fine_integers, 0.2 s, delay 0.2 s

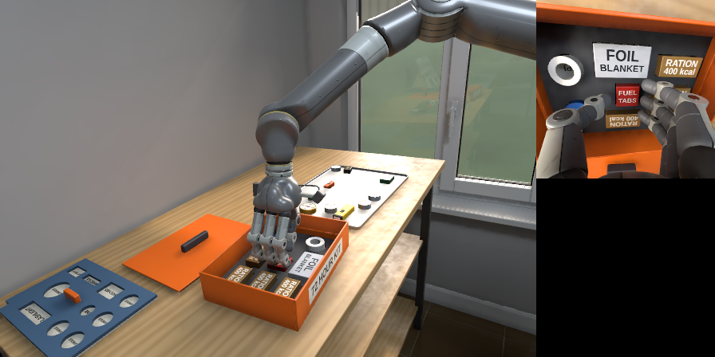R 664 276 52, -1 12 -99, -11 99 12, 49, tips 0 -37 176, 30 34 177, 0 36 178, -30 34 178. Base. Camera 260 825 484, 57 -74 -35, -81 -58 -9
66429,27649,5214,1754,-31230,-1913,4943,0,-3694,17564,3034,3424,17732,0,3579,17846,-3034,3446,17758,0,0,0

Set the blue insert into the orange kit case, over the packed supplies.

66676,21222,9500,450,-31333,-1687,2707,0,-2495,17664,3034,2358,17833,0,2283,17846,-3034,2364,17859,0,0,0
